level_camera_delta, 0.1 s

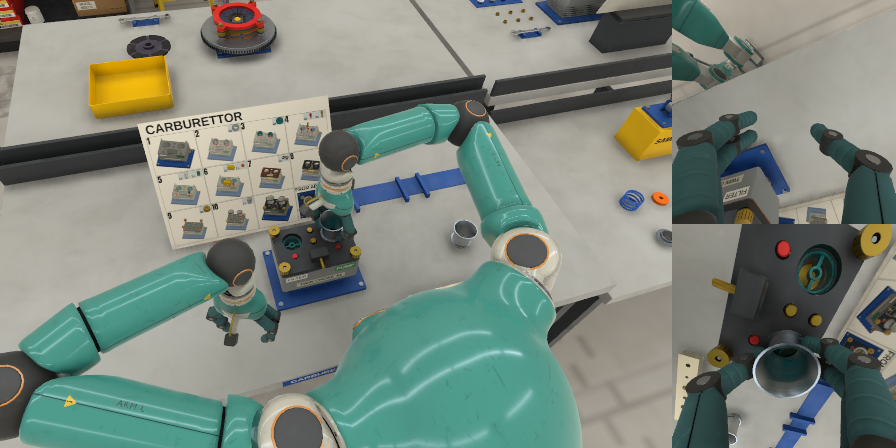R 37 798 588, 0 100 2, -66 -2 75, 38, tips 0 -27 144, 12 27 146, -12 29 146. L -123 819 359, 0 100 -1, -99 0 12, 59, tips 0 38 145, 12 -37 146, -12 -38 146. Base. Camera 932, 5 80 60, 100 -6 0

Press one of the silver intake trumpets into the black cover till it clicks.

R500496500500500500508t500493501i500507501m500507501 L500501500500500500501t500500500i500500500m500500500
